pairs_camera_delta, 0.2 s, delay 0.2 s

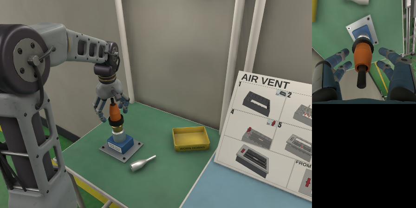R -168 30 876, -1 77 64, -83 35 -43, 70, tips 18 -43 147, 18 43 147, -18 41 147, -18 -41 147. Camera 684, -6 -83 -55

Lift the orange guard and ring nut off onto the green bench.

position x=+5 y=-5 z=-2 rotation rx=+14.6 ry=+16.1 rz=+17.0 grip=-3 thumb thumb_x=+0 thumb_y=+1 thumb_z=+0 index index_x=+0 index_y=-2 index_z=+0 ring ring_x=+0 ring_y=-1 ring_z=+0
